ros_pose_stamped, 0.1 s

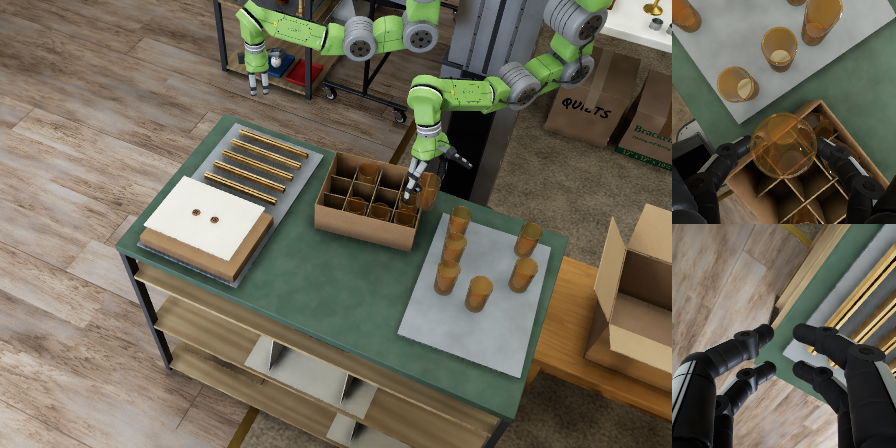R 268 -616 147, 0 0 -100, 81 59 0, 15, tips 19 -15 146, 18 15 147, -18 15 146, -18 -15 147. L 468 16 228, 19 30 -94, 84 -54 0, 126, tips 18 98 131, 18 -104 128, -18 -34 148, -18 34 148. Base. Camera 1588 208 1482, -56 -23 -79, -42 91 3
right_pose: {position: {x: 0.2681, y: -0.6164, z: 0.1474}, orientation: {x: -0.453, y: -0.891, z: -0.001, w: 0.001}}
right_gripper: {position: 0.0148}
right_thumb: {thumb_x: 0.0187, thumb_y: -0.0154, thumb_z: 0.1464}
right_index: {index_x: 0.0184, index_y: 0.0154, index_z: 0.1468}
right_middle: {middle_x: -0.0184, middle_y: 0.0152, middle_z: 0.1462}
right_ring: {ring_x: -0.0184, ring_y: -0.0152, ring_z: 0.1467}
left_pose: {position: {x: 0.4679, y: 0.0160, z: 0.2283}, orientation: {x: -0.863, y: -0.473, z: -0.155, w: 0.086}}
left_gripper: {position: 0.1261}
left_thumb: {thumb_x: 0.0184, thumb_y: 0.0982, thumb_z: 0.1309}
left_index: {index_x: 0.0184, index_y: -0.1036, index_z: 0.1280}
left_middle: {middle_x: -0.0184, middle_y: -0.0335, middle_z: 0.1482}
left_ring: {ring_x: -0.0184, ring_y: 0.0335, ring_z: 0.1481}
base: {forward: 0.0000, left: 0.0000, turn_left: 0.000}

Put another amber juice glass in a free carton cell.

right_pose: {position: {x: 0.2680, y: -0.6163, z: 0.1474}, orientation: {x: -0.453, y: -0.891, z: -0.001, w: 0.001}}
right_gripper: {position: 0.0145}
right_thumb: {thumb_x: 0.0187, thumb_y: -0.0155, thumb_z: 0.1464}
right_index: {index_x: 0.0184, index_y: 0.0158, index_z: 0.1468}
right_middle: {middle_x: -0.0184, middle_y: 0.0160, middle_z: 0.1462}
right_ring: {ring_x: -0.0184, ring_y: -0.0153, ring_z: 0.1467}
left_pose: {position: {x: 0.4618, y: -0.0379, z: 0.2236}, orientation: {x: -0.872, y: -0.458, z: -0.154, w: 0.081}}
left_thumb: {thumb_x: 0.0184, thumb_y: 0.0985, thumb_z: 0.1304}
left_middle: {middle_x: -0.0184, middle_y: -0.0170, middle_z: 0.1450}
left_ring: {ring_x: -0.0184, ring_y: 0.0166, ring_z: 0.1449}
base: {forward: -0.0001, left: 0.0000, turn_left: 0.000}
